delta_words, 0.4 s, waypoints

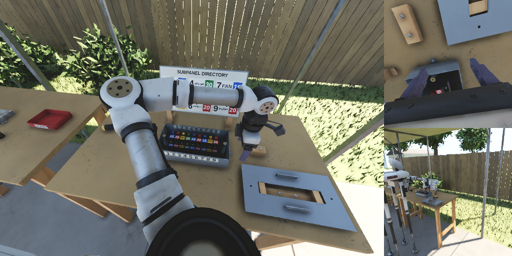R 197 451 330, 0 100 0, -16 0 -99, 88. Base. Head 10 46. Camera 585, 0 72 70, 100 0 0

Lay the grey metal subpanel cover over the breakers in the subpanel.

R right 157 down 7 near 59 tipaway 0 B500500500
